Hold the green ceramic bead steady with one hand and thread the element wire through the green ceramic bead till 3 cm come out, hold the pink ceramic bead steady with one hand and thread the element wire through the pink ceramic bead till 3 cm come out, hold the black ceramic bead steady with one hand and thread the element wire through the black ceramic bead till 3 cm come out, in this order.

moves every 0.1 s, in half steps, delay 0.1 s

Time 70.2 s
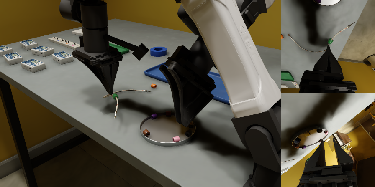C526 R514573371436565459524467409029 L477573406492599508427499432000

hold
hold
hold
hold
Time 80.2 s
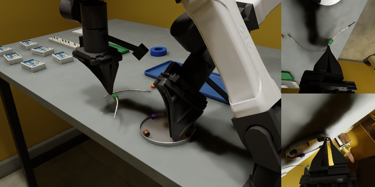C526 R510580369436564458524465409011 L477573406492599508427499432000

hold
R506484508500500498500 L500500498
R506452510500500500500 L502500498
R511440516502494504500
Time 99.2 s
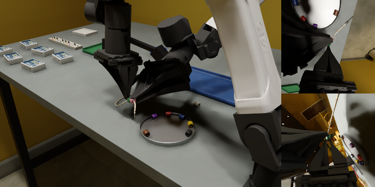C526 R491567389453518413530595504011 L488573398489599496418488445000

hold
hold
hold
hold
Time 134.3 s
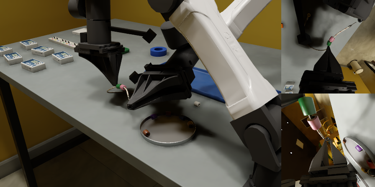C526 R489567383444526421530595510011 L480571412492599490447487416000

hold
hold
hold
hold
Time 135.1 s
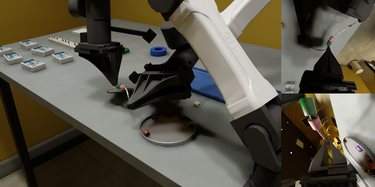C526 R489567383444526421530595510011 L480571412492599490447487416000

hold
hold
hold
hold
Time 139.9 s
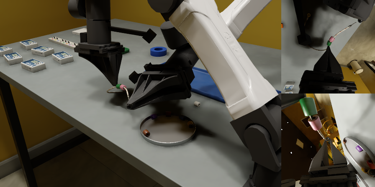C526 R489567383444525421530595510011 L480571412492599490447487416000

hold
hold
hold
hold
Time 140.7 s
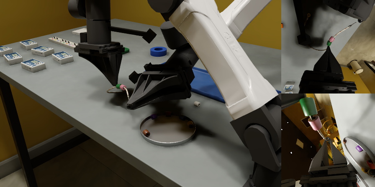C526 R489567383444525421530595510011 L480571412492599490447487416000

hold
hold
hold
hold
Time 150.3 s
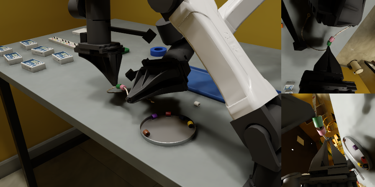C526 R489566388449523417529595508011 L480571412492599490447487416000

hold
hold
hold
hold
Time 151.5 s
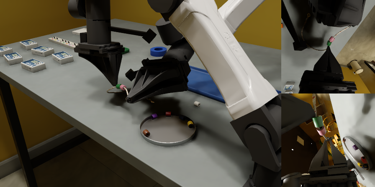C526 R489566388449523417529595508011 L480571412492599490447487416000

hold
hold
hold
hold
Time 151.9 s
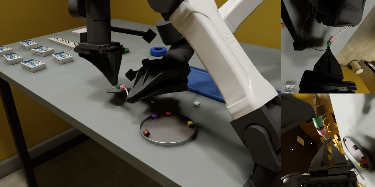C526 R489566388449523417529595508011 L480571412492599490447487416000

hold
hold
hold
hold
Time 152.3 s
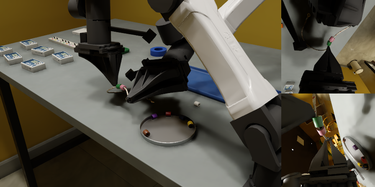C526 R489566388449523417529595508011 L480571412492599490447487416000

hold
hold
hold
hold
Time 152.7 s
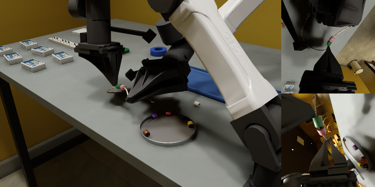C526 R489566388449523417529595508011 L480571412492599490447487416000

hold
hold
hold
hold
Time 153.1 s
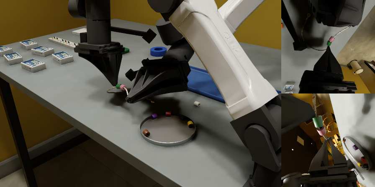C526 R489566388449523417529595508011 L480571412492599490447487416000

hold
hold
hold
hold
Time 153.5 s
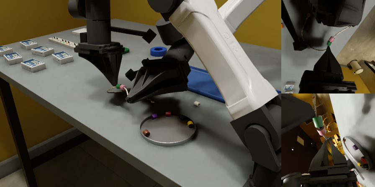C526 R489566388449523417529595508011 L480571412492599490447487416000

hold
hold
hold
hold
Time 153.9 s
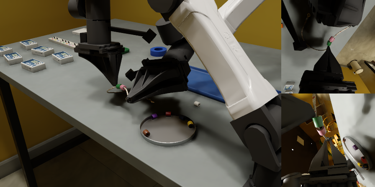C526 R489566388449523417529595508011 L480571412492599490447487416000

hold
hold
hold
hold
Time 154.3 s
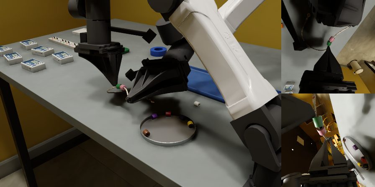C526 R489566388449523417529595508011 L480571412492599490447487416000

hold
hold
hold
hold
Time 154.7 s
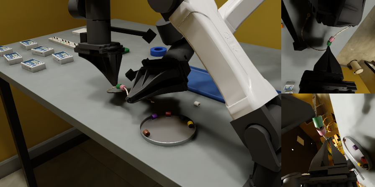C526 R489566388449523417529595508011 L480571412492599490447487416000

hold
hold
hold
hold
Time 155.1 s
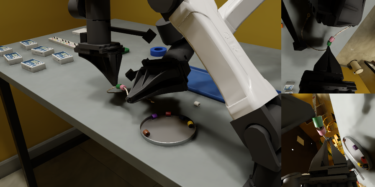C526 R489566388449523417529595508011 L480571412492599490447487416000

hold
hold
hold
hold
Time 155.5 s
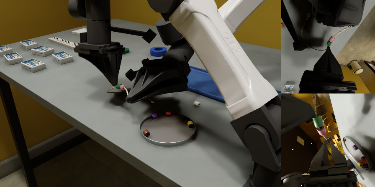C526 R489566388449523417529595508011 L480571412492599490447487416000

hold
hold
hold
hold
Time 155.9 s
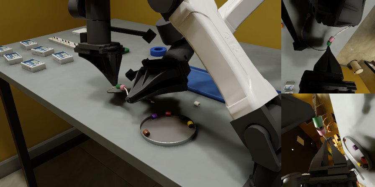C526 R489566388449523417529595508011 L480571412492599490447487416000

hold
hold
hold
hold
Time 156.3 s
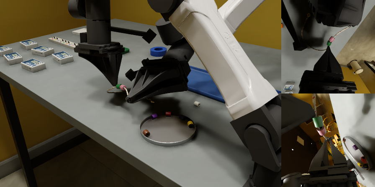C526 R489566388449523417529595508011 L480571412492599490447487416000

hold
hold
hold
hold
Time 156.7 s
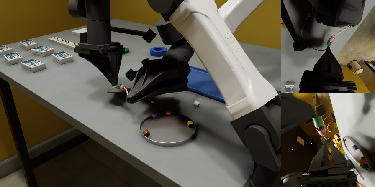C526 R489566388449523417529595508011 L480571412492599490447487416000

L500500494
L500500490
L501500486500496500500
L499498484502494500500
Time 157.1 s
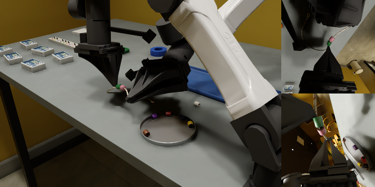C526 R489566388449523417529595508011 L480571412492599490447487416000

L497496484502492502500
L495496484502492502500
L499498484
L499500482500498500500
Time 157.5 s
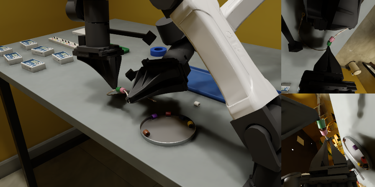C526 R489566388449523417529595508011 L480572409493599489451487414000

L503502480500502500500
L507502478502506500500
L511500480502512500500
L513498481500520502500
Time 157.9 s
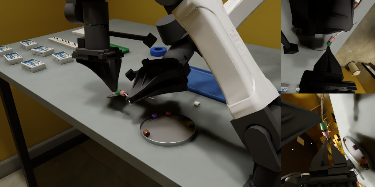C526 R489566388449523417529595508011 L480572406493599489450487414000

L513500481500524502500
L515500479500526502500
L517500479500530500500
L517500479500530500500
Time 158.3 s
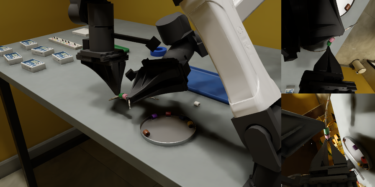C526 R489566388449523417529595508011 L482573402491599490440487421000

L513500483500526500500
L510500488500520502500
R498498502 L508500490500512500500
hold
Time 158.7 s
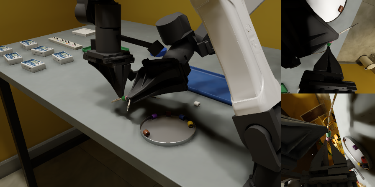C526 R489566388449523417529595508011 L484573400489599492428487431000

hold
hold
hold
hold
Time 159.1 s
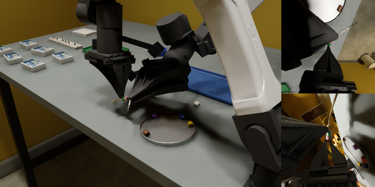C526 R489566388450523417529595508011 L484573400489599493427487433000

hold
hold
hold
hold
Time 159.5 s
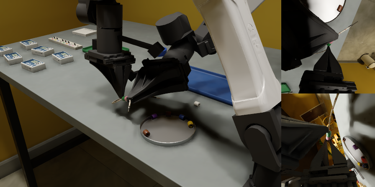C526 R489566388450523417529595508011 L484573400489599493427487433000

hold
hold
hold
hold
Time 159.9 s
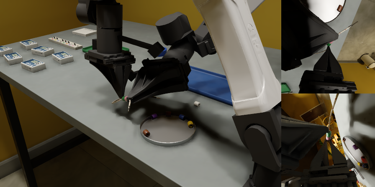C526 R489566388450523417529595508011 L484573400489599493427487433000

hold
hold
hold
hold
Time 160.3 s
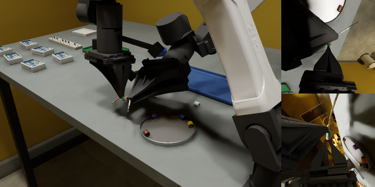C526 R489566388450523417529595508011 L484573400489599493427487433000

hold
hold
hold
hold
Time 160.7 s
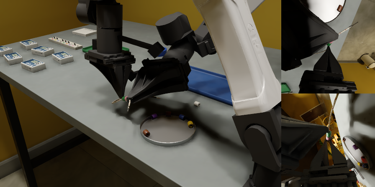C526 R489566388450523417529595508011 L484573400489599493427487433000

hold
hold
hold
hold
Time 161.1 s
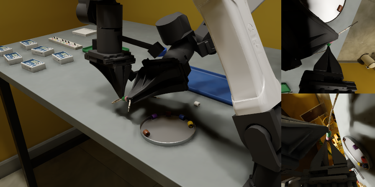C526 R489566388450523417529595508011 L484573400489599493427487433000

hold
hold
hold
hold
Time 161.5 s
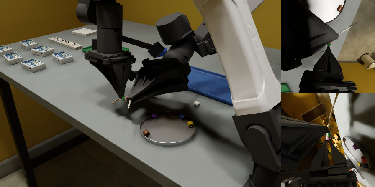C526 R489566388450523417529595508011 L484573400489599493427487433000

hold
hold
hold
hold
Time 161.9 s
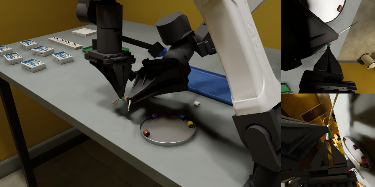C526 R489566388450523417529595508011 L484573400489599493427487433000

hold
hold
hold
hold
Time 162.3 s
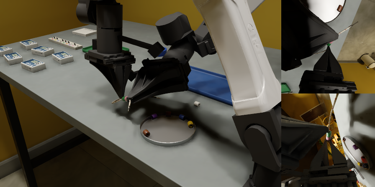C526 R489566388450523417529595508011 L484573400489599493427487433000

hold
hold
hold
hold
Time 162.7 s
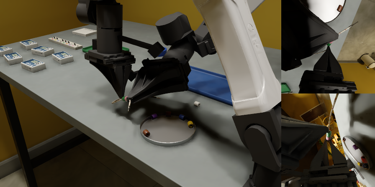C526 R489566388450523417529595508011 L484573400489599493427487433000

hold
hold
hold
hold
